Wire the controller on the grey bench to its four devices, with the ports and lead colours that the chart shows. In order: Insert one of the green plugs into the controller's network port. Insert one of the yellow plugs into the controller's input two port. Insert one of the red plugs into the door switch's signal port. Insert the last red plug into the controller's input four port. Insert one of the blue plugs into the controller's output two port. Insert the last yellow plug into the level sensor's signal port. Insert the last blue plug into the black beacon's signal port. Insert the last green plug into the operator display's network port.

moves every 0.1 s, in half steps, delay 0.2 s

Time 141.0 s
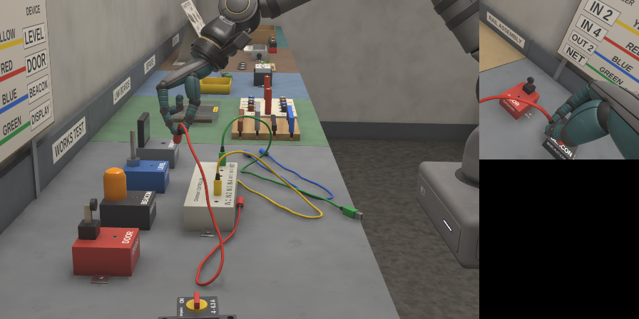C518 R475563491503592462400500493000t513533604i514548605m505538553e573496519

R458510438457558508500
R456516438458558512500
R458526436459558517500
R458538438460558519500
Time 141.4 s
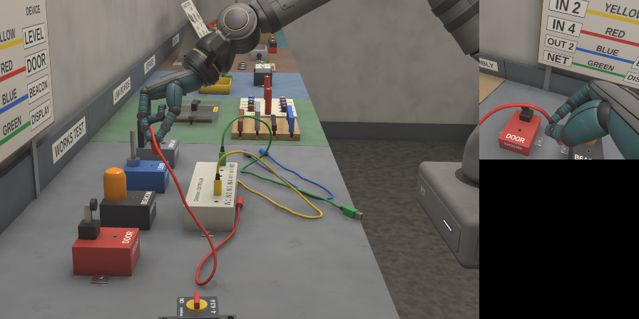C518 R467564480484580442404500527000t513533604i514548605m505538553e570497514

R464550439462558521500
R469566451465556524500
R479578460469552523500
R489578477481538518500
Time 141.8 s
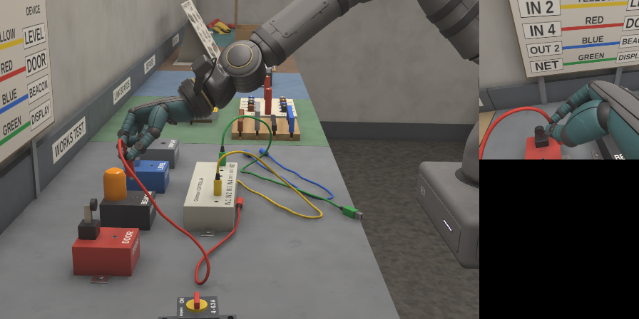C518 R459570469456562436418500557000t513533604i514548605m505538553e563502508

R495566488
R499540498497508505500
hold
hold
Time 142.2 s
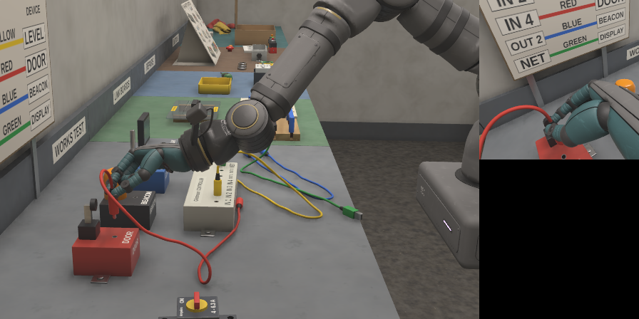C518 R456582465438551441431500573000t513533604i514548605m505538553e556512506

hold
hold
hold
hold
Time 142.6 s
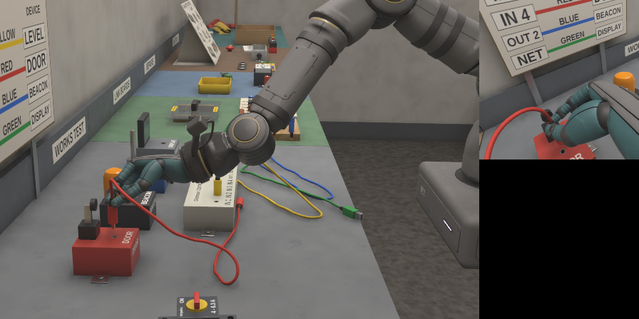C518 R456583465437550440432500573000t513533604i514548605m505538553e556512506

R501498502
hold
hold
hold
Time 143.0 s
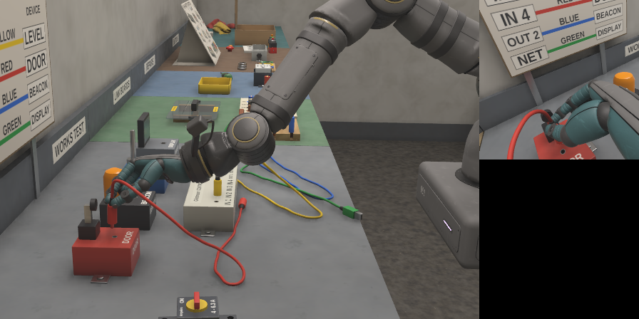C518 R456583465437550440431500573000t512533604i514548605m505538553e556512506

hold
hold
R500506500497500495500
R500514500494500492500
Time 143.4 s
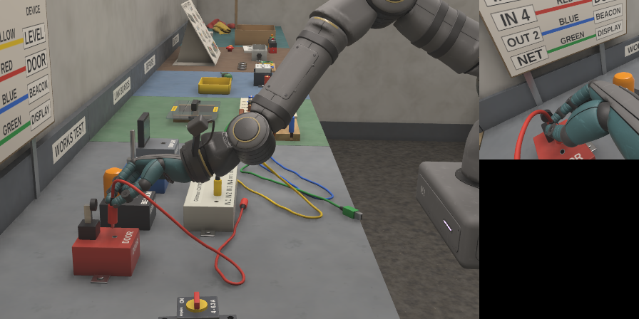C518 R456583465437550440431500573000t512533604i514548605m505538553e556512506

R500518500492500492500
R500518500
R502514500497500497500
R502514500
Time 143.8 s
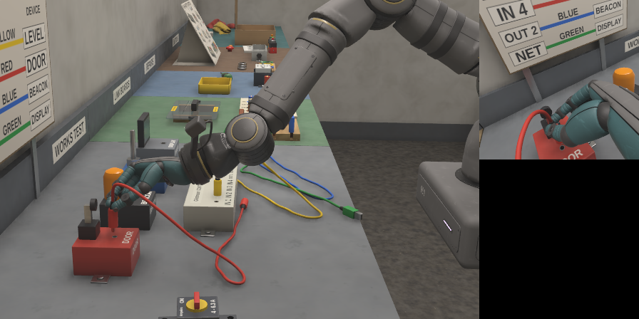C518 R456585465439550439432505573000t512533604i514548605m505538553e555513507

hold
R500506502
hold
hold
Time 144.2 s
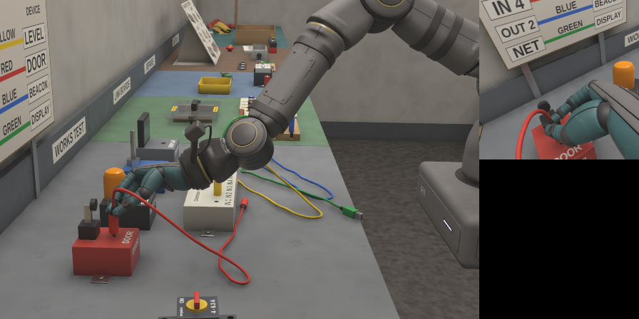C518 R456587464439550438432506573000t513533604i514548605m505538553e555514507

hold
hold
R500506502t501516494i502485494
R500508502t501517493i502484493
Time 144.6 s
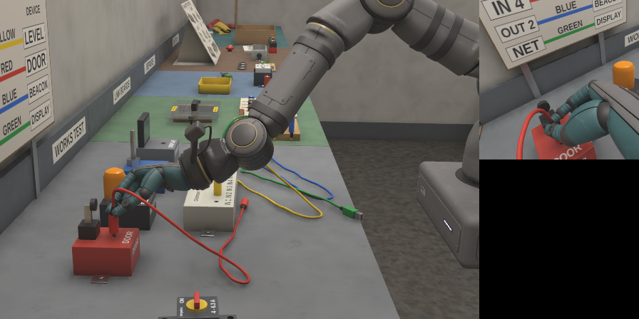C518 R456587465439550438432506573000t513533604i514548605m505538553e554514507

R500512502i503484493
R500512500
R500512500
R500512500
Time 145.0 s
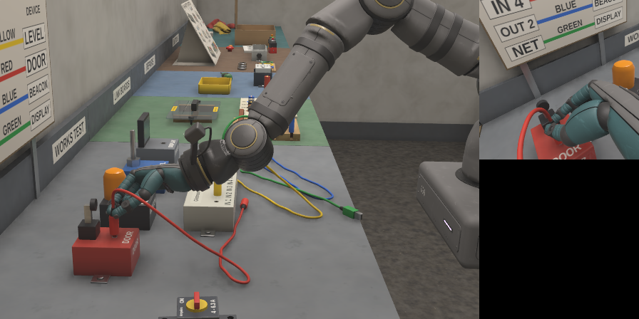C518 R456588465439550438432506573000t514533604i514547605m505538553e554515507

R500512502
hold
hold
hold
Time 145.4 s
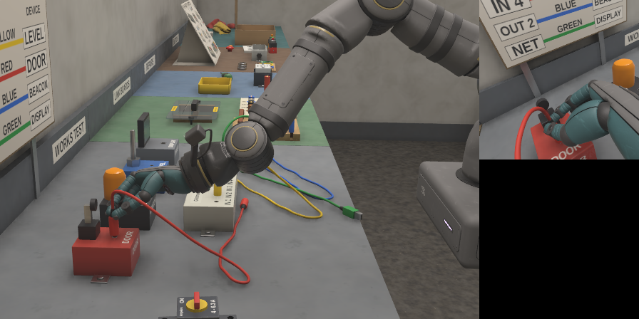C518 R456588465439550438432506573000t514533604i515548605m505538553e554515507

R500512500t500518492i502482492
R502514500
R502518500i503481491
R502520499t501519491
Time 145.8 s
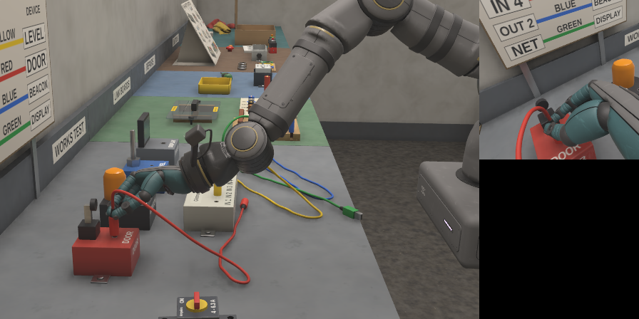C518 R456588465439549438432506573000t514533604i513547605m505538553e554515507

R500522498
R500518498
hold
hold
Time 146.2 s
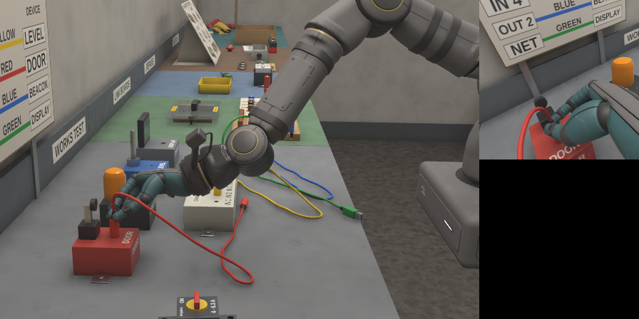C518 R456589465438549438432505573000t514533604i514547604m505538553e554516507

R502510499
R500506498
R500500500
R500498500
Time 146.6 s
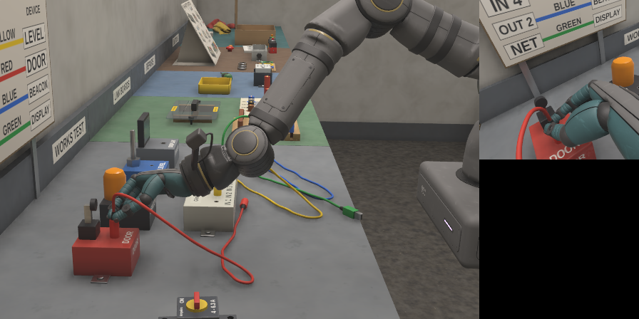C518 R456589465438549439432505573000t514533604i514547604m505538553e554516507

hold
R502500500
R502500500
hold
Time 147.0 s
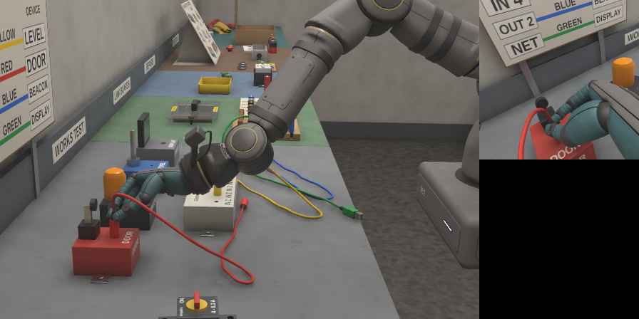C518 R456589465439550438432506573000t513533604i514547604m505538553e554515507

hold
Rt502516493i503484493
Rt501506497i501493497m500500502
Rt500494500i500505500m500499505
Rt500490501i499509501m500499505
Rt499489501i499509501
R500498502t499493501m500500502
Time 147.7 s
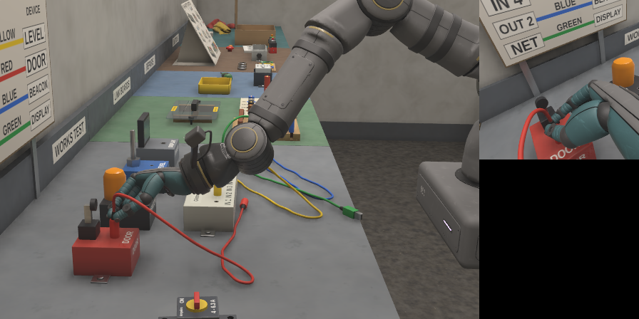C518 R457589465439550438432506573000t513530603i514550604m506537556e554515507

Rt500497500i500502500m500500502
hold
Ri500499500m500500502
hold
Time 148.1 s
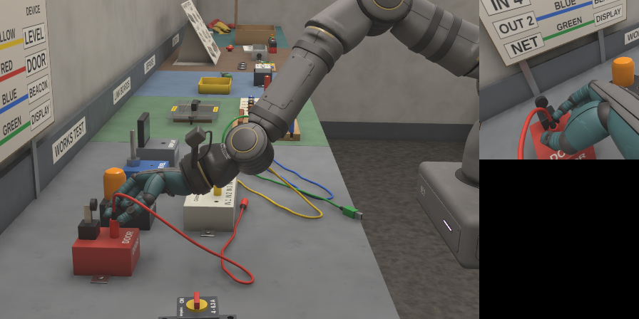C518 R457589465439550438432506573012t513522604i513557605m506537560e554515507

Rm500500502
R500498500
R505492505
R515482516
R524464527
R531444534
R528436530
